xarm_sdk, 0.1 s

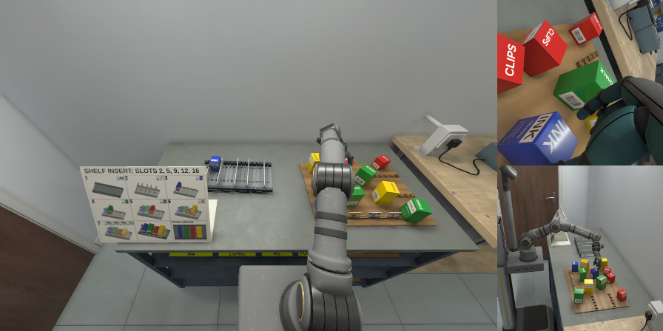R 556 -265 103, -25 -4 -97, 17 -99 0, 36, tips 13 6 105, 13 73 106, 5 37 62. Base. Head 0 46. Camera 21 158 681, 70 0 -72, 0 -100 0
arm.set_servo_cartesian([555.7, -264.8, 102.9, -179.7, 14.9, 9.7])
arm.set_gripper_position(382)
arm.move_thumb(13.0, 5.7, 104.7)
arm.move_index(12.7, 72.6, 105.6)
arm.move_middle(5.3, 36.6, 62.1)
base.move(0.0, 0.0, 0.0)
head.move(0.0, 45.9)

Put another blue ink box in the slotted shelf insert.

arm.set_servo_cartesian([554.4, -265.9, 102.8, -179.7, 15.0, 9.7])
arm.set_gripper_position(379)
arm.move_thumb(13.1, 6.2, 104.7)
arm.move_index(12.6, 72.4, 105.6)
arm.move_middle(5.3, 36.7, 62.0)
